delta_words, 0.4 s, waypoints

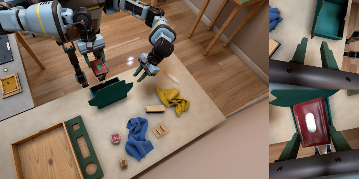R -137 614 458, 16 94 -30, -88 -1 -48, 62. L 66 694 434, -50 83 -27, -48 0 88, 30. Base. Camera 1738, 6 89 46, 100 -7 0

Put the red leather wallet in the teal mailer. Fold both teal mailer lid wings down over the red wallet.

R left 16 down 82 away 7 tipaway 0 close 10 L left 7 down 8 near 3 B500500500
